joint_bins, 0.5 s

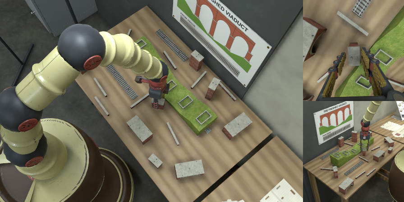R joints 4 20 35 98 0 26 50, 537 -36 73, 0 0 -100, 81 59 0, 44. Torso joints 255. Base. Camera 223 -429 1298, 22 31 -93, 78 -63 -3

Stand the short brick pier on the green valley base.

128 128 128 128 128 128 127 44 128 128 128 128
